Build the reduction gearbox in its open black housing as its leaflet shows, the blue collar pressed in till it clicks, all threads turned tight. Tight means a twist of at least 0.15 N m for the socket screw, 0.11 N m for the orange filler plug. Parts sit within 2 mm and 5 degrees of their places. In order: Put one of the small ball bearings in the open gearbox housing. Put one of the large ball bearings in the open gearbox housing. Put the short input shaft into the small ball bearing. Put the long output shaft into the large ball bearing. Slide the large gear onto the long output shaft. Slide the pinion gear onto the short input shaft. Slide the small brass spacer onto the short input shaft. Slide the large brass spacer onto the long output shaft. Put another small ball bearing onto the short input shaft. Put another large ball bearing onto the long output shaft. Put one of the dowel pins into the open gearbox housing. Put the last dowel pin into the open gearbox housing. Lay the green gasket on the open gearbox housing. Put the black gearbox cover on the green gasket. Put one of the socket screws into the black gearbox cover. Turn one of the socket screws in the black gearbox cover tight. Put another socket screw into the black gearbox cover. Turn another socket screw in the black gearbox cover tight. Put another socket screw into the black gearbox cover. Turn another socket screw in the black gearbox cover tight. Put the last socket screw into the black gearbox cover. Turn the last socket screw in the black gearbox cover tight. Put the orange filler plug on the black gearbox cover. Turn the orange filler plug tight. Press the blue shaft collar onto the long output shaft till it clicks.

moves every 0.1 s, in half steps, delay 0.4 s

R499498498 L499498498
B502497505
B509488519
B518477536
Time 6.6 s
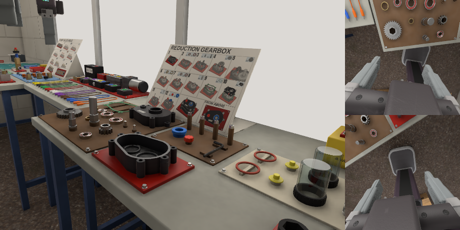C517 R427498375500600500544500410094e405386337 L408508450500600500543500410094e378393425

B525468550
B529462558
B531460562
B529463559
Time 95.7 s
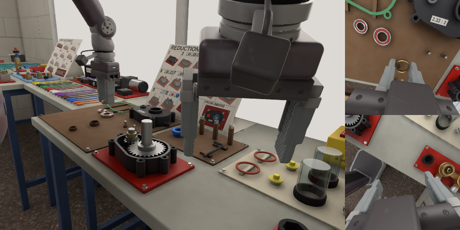C517 R522533316503595530600500490094e473426309 L453552443499600501573501432031e416441417

L554476407499502498500
L553476409499502498500
L552474407497502500500
L552476407497502500500
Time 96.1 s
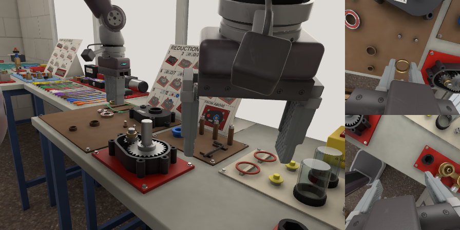C517 R522533316503595530600500490094e473426309 L465547423499600500572501431031e421439405

L553476409499504498500
L551478410
L547480415
L540492428
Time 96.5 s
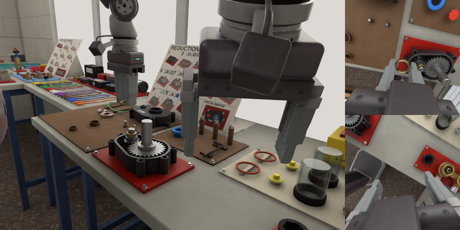C517 R522533316503595530600500490094e473426309 L477542403499600500571501430031e425439394

L531508444497502500500
L518520467
L508524487
L500516497
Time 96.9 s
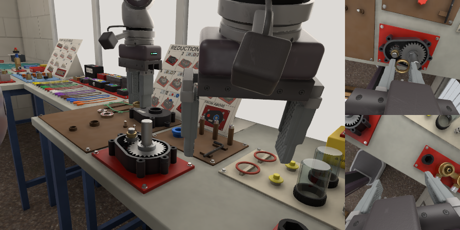C517 R522533316503595530600500490094e473426309 L488538385499600501570501429031e430442385

hold
hold
hold
hold
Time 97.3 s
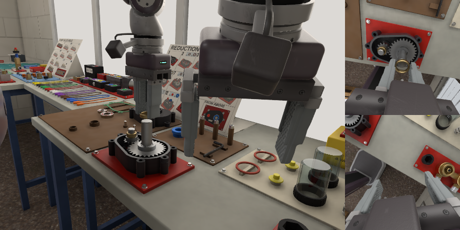C517 R522533316503595530600500490094e473426309 L491543380499600499570500428031e433446383

hold
L497502500
L497508500
L497510500
L497508500
L497508500
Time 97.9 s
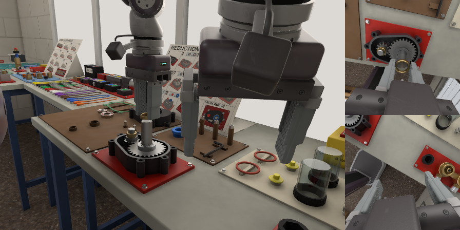C517 R522533316503595530600500490094e473426309 L491543380499600499570500428031e433447383

L497510500
L499514498
L500510500
L498508501
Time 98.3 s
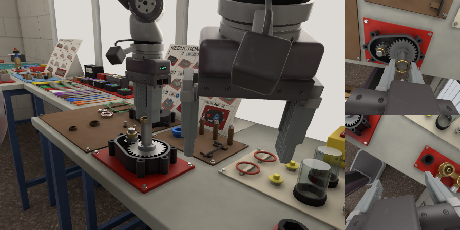C517 R522533316503595530600500490094e473426309 L490545380499600500570500428031e434448383

L497508500
L497510500
L498510501
L498510501
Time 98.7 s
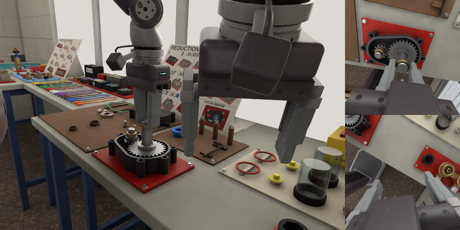C517 R522533316503595530600500490094e473426309 L490548380499600499570500428031e435449383

L500508500
L500508500
L497510500
L497510500
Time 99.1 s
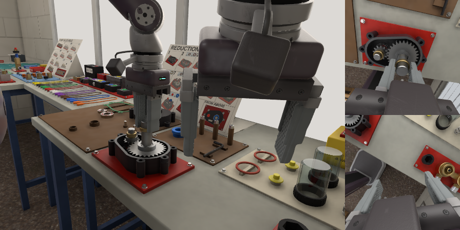C517 R522533316503595530600500490094e473426309 L490551380499600499570500428031e436451383

L500508500
L500508500
L497510500
L497510500
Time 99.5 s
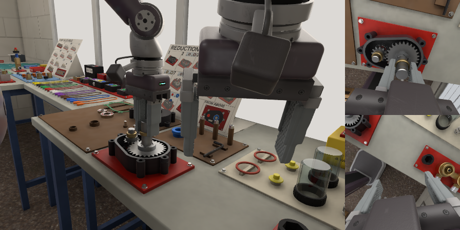C517 R522533316503595530600500490094e473426309 L490553380499600500570500428031e437452383

L500510500
L500510500
L499508498
L497508500
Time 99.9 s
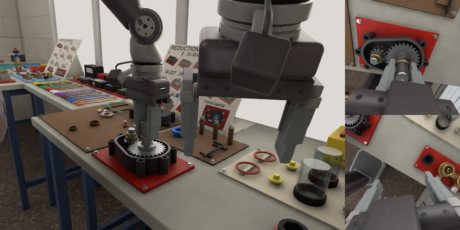C517 R522533316503595530600500490094e473426309 L490556380499600500570500428031e437453383

L500508500
L500506500
hold
hold
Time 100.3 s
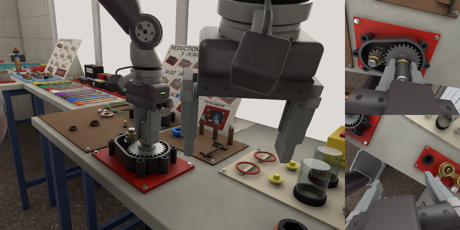C517 R522533316503595530600500490094e473426309 L490558380499600500570500428031e438455383

L499498498500500500510
hold
hold
L496496501
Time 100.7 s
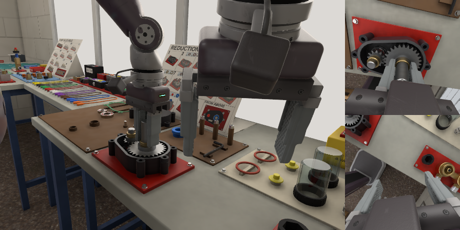C517 R522533316503595530600500490094e473426309 L490559380499600500570500428031e438455383

hold
hold
hold
hold
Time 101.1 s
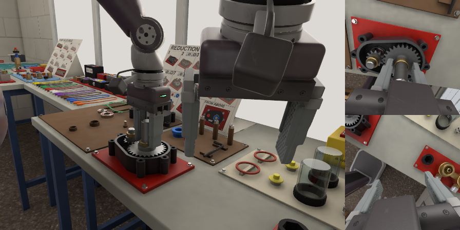C517 R522533316503595530600500490094e473426309 L491558380499600500570501428041e438455383

hold
hold
L496498501
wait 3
L496484501
L496464501
L498442501
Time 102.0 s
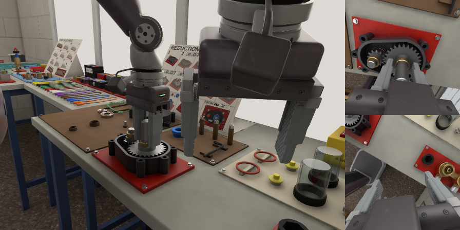C517 R522533316503595530600500490094e473426309 L490558380499600500570500428041e438455383

L497424502500502500500
L493408507500508500500
L487406519500516500500
L471430550500520500500
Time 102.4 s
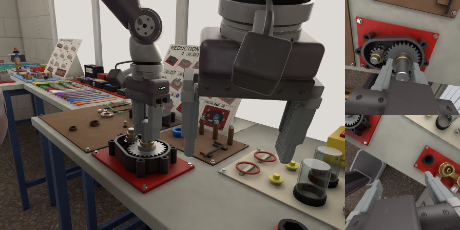C517 R522533316503595530600500490094e473426309 L490551380499600500570500428041e436451383

L456462580500520500500
L446486597500520500500
L443496599501522502500
L445500598501522502500
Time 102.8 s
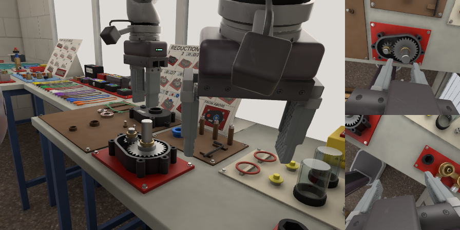C517 R522533316503595530600500490094e473426309 L487533386500600500562500422041e428440386

L445498598501522502500
L443500599501522502500
L445500598503520500500
L446500600503520500500
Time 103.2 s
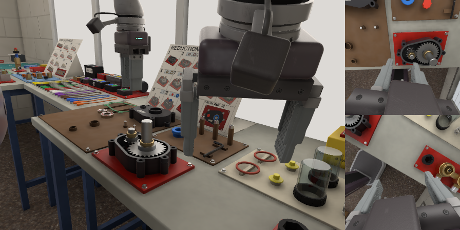C517 R522533316503595530600500490094e473426309 L476532407500600499549499413041e420434396

L444498601501522502500
L443500599501522502500
L445500598503520500500
L445500598503520500500
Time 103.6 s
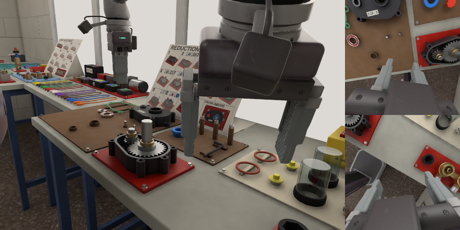C517 R522533316503595530600500490094e473426309 L465532428500600499535499406041e414432406

L443498599503522500500
L444500601501522502500
L446502600501522502500
L448514596502520499500
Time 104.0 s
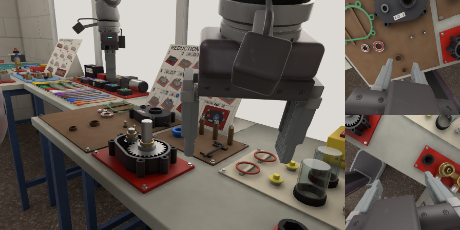C517 R522533316503595530600500490094e473426309 L453532450500600499519499402041e409433416

L449532588502520499500
L466564556503522500500
L486592522503522500500
L496594505503518500500
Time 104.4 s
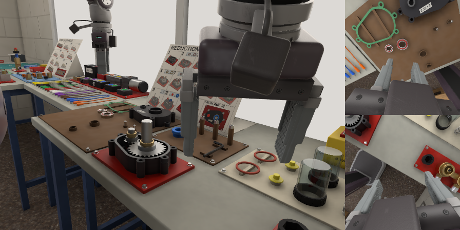C517 R522533316503595530600500490094e473426309 L442533471500600499503499400041e405437427

L497582500503516500500
L499562498502512499500
L499542498502508499500
L497520500
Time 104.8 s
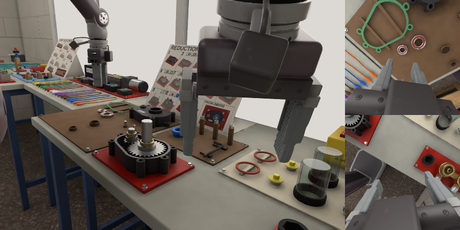C517 R522533316503595530600500490094e473426309 L437550479499600499488499401041e407448436

L497506500
hold
hold
hold
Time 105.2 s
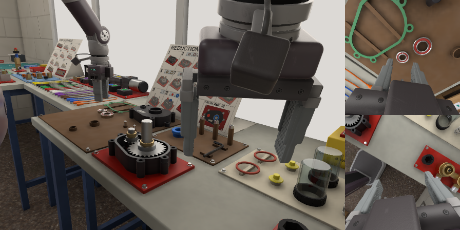C517 R522533316503595530600500490094e473426309 L438560479500600500481500402041e409453439

hold
L499500498500486500500
L499500498500472500500
L497498500500466500500
L497498500500466500500
L497498500500466500500
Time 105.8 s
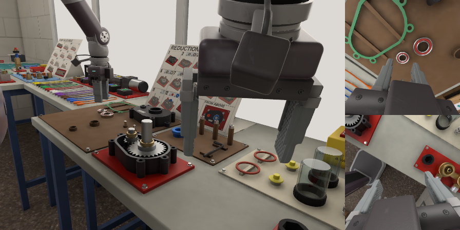C517 R522533316503595530600500490094e473426309 L438560479500600500486500401041e409453439

L499498498500466500500
L499498498499466498500
L497500500499466498500
L497500500500468500500
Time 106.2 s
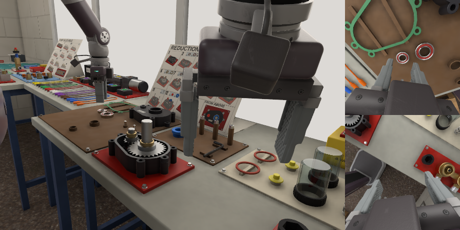C517 R522533316503595530600500490094e473426309 L437560479499600500512500401041e409454439

L499498498500468500500
L499498498500466500500
L497498500500468500500
L497500500500482500500
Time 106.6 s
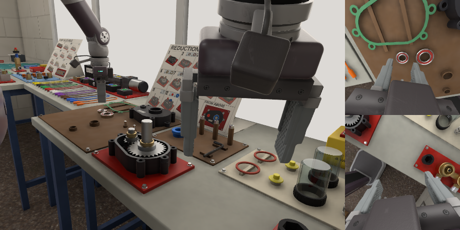C517 R522533316503595530600500490094e473426309 L437560479500600499537500407041e409454439

L498498501500494500500
hold
L499498498
hold
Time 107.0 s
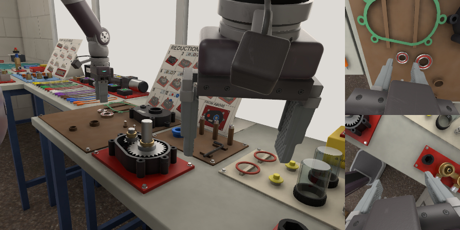C517 R522533316503595530600500490094e473426309 L437560478500600499556500417041e409454439

hold
hold
hold
L499500498
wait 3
L497510500
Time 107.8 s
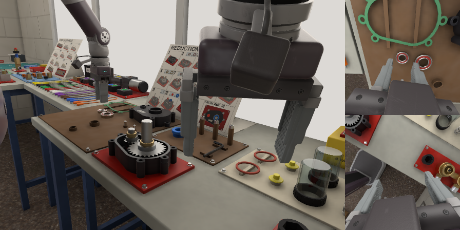C517 R522533316503595530600500490094e473426309 L438560478499600499556500417041e409454439

L497524500
L497534500
L497540500
Re500502500 L500534500e509518513
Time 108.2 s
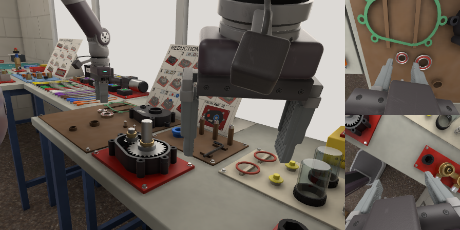C517 R522533316503595530600500490094e473426309 L438562478499600499556500417041e409454439

L499524498
L497512500
hold
L499498498
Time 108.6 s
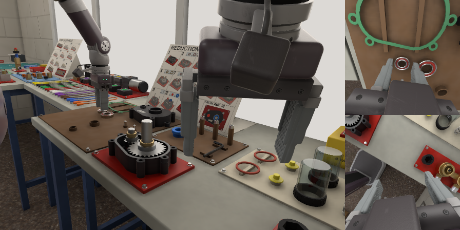C517 R522533316503595530600500490094e473427309 L438570478499600499556500417041e411460442

L499498498502500499460
L499498498502500499460
L497498500500500500467
hold
